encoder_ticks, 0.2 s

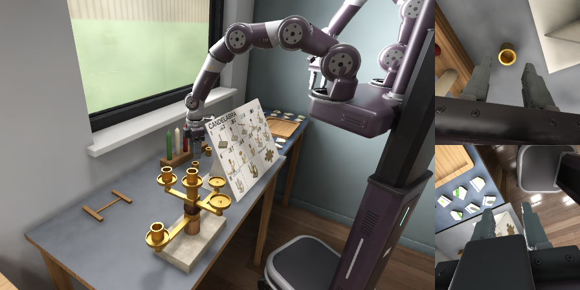R joints -15 -5 38 117 0 30 95, 321 -121 320, 0 -1 -100, -98 -18 0, 40. L joints 38 64 23 66 0 28 40, 423 468 84, -1 -1 -100, -98 20 1, 44. Torso joints 824. Base. Camera -378 935 582, 73 -52 -44, -57 -82 5
1882,1991,2477,3379,2042,2394,3124,40,2477,2775,2304,2800,2052,2367,2506,44,824,0,0,2048

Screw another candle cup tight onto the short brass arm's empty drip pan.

1883,1991,2477,3379,2042,2394,3124,40,2477,2789,2307,2792,2056,2351,2523,44,824,0,0,2048
